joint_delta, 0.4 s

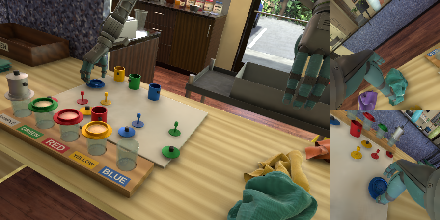R joints -38 56 -3 100 18 -24 46, 335 -485 49, 0 0 -100, 99 -15 0, 72, tips 15 3 124, 24 90 125, 7 90 125, -10 41 66. L joints 61 50 -69 104 41 -70 56, 596 206 323, 0 0 -100, -100 0 0, 96, tips 15 12 123, 21 -106 124, 4 -106 125, -13 -107 122. Torso joints 547. Camera 1085 153 471, -81 -32 -49, -44 88 15

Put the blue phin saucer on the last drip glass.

R520483481477491510492499t500500500i500500500m500500500r500500500
